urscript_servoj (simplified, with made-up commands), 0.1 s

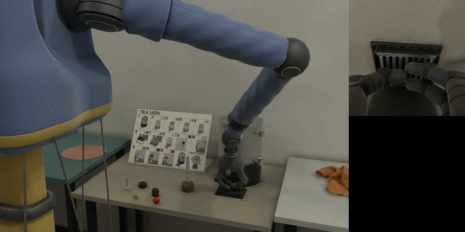R joints 69 49 -114 91 -32 -21 26, 747 -354 27, 29 8 -95, -15 99 4, 0, tips 0 -13 159, 15 8 160, -15 8 160. Torso joints 923. Base. Camera -774 -907 779, 85 46 -26, 48 -88 -1
servoj([1.1967, 0.8546, -1.9980, 1.5796, -0.5577, -0.3613, 0.4491])
rq_move(255)
set_thumb([0.000, -0.013, 0.159])
set_index([0.015, 0.008, 0.160])
set_middle([-0.015, 0.008, 0.160])
set_torso([0.923])
set_base([0.000, 0.000, 0.0000])

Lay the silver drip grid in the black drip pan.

set_thumb([0.000, -0.014, 0.159])
set_index([0.015, 0.010, 0.160])
set_middle([-0.015, 0.010, 0.160])
set_base([0.000, 0.000, 0.0003])
